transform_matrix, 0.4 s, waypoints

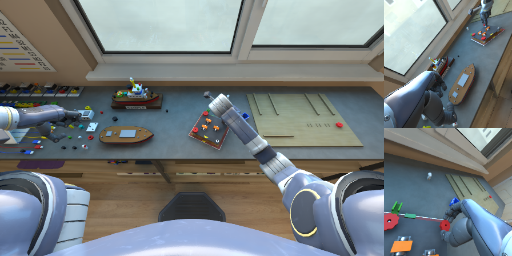R 517 -184 56, 0 0 -100, 61 -80 0, 24, tips 15 26 124, 24 65 125, 6 66 125, -10 42 56, -22 42 51. L 345 422 231, 0 -1 -100, -88 48 0, 21, tips 17 -22 107, 17 -72 108, 6 -43 74, -10 -40 66, -21 -39 60. Base. Head 0 57. Camera 103 3 633, 54 0 -84, 0 -100 0
right matrix: 0.795 0.607 0.003 0.517 0.607 -0.795 0.001 -0.184 0.003 0.001 -1.000 0.056; gripper: 0.024; thumb: 0.015 0.026 0.124; index: 0.024 0.065 0.125; middle: 0.006 0.066 0.125; ring: -0.010 0.042 0.056; little: -0.022 0.042 0.051
left matrix: -0.483 -0.876 -0.001 0.345 -0.876 0.483 -0.007 0.422 0.007 -0.002 -1.000 0.231; gripper: 0.021; thumb: 0.017 -0.022 0.107; index: 0.017 -0.072 0.108; middle: 0.006 -0.043 0.074; ring: -0.010 -0.040 0.066; little: -0.021 -0.039 0.060
base: 0.000 0.000 0.000
head: 0.000 1.000

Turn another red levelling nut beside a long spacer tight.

right matrix: 0.649 0.760 -0.001 0.517 0.760 -0.649 0.004 -0.187 0.003 -0.003 -1.000 0.061; gripper: 0.032; thumb: 0.015 0.024 0.124; index: 0.024 0.071 0.125; middle: 0.005 0.070 0.125; ring: -0.011 0.042 0.056
left matrix: -0.483 -0.876 0.000 0.344 -0.876 0.483 -0.006 0.421 0.005 -0.002 -1.000 0.232; middle: 0.006 -0.043 0.075; ring: -0.010 -0.041 0.067; little: -0.021 -0.038 0.059
